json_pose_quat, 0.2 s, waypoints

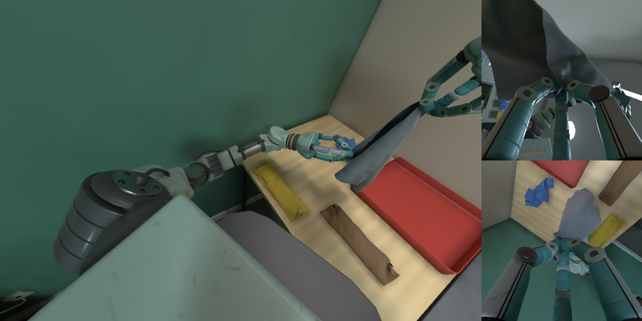R 527 -62 424, 36 9 -93, -85 43 -29, 0, tips 0 -6 148, 7 2 149, -7 6 149. L 536 12 234, 4 -96 29, 86 18 47, 2, tips 0 9 148, 7 -4 149, -9 -5 149. Base. Camera 85 49 590, 49 41 -77, 64 -77 0
{"right": {"position": [0.527, -0.062, 0.424], "rotation": [0.180, -0.530, 0.826, -0.063], "gripper": 0.000, "thumb": [0.000, -0.006, 0.148], "index": [0.007, 0.002, 0.149], "middle": [-0.007, 0.006, 0.149]}, "left": {"position": [0.536, 0.012, 0.234], "rotation": [0.702, 0.508, 0.311, -0.389], "gripper": 0.002, "thumb": [0.000, 0.009, 0.148], "index": [0.007, -0.004, 0.149], "middle": [-0.009, -0.005, 0.149]}, "base": [0.000, 0.000, 0.000]}

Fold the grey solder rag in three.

{"right": {"position": [0.529, -0.059, 0.417], "rotation": [0.176, -0.557, 0.810, -0.053], "gripper": 0.006, "thumb": [0.000, 0.007, 0.141], "index": [-0.011, -0.006, 0.137], "middle": [0.012, -0.007, 0.137]}, "left": {"position": [0.544, 0.028, 0.239], "rotation": [0.655, 0.539, 0.353, -0.394], "gripper": 0.003, "thumb": [0.000, -0.006, 0.141], "index": [-0.010, 0.006, 0.138], "middle": [0.010, 0.006, 0.138]}}
